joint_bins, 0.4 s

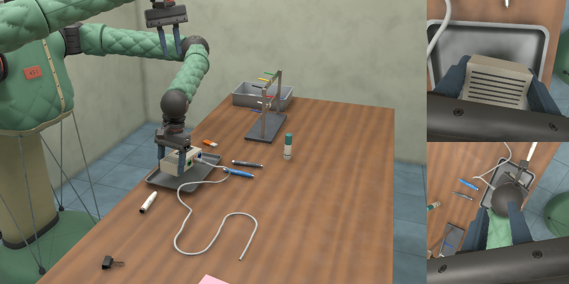R joints 112 33 -87 96 -81 101 -68, 792 -90 1233, 18 -7 -98, -74 -66 -9, 26. L joints 87 21 -93 94 90 -77 -25, 771 -101 857, -2 -17 -98, -99 13 0, 70. Torso joints 593. Camera 1409 -1086 1530, -39 80 -45, 90 44 -1

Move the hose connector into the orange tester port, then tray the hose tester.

128 136 129 131 127 129 124 61 126 128 127 127 126 129 128 138 128
